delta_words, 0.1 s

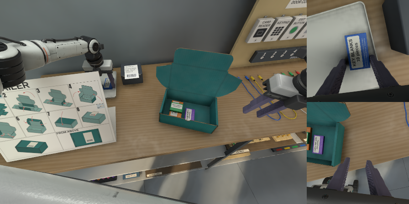R 359 393 263, -8 98 21, 96 14 -26, 40. L -264 535 537, -1 99 11, 100 0 4, 60. Base. Head 10 52. Camera 555, 0 79 62, 100 0 0

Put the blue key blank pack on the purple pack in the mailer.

L down 1 tipaway 0 B500500500 E499499
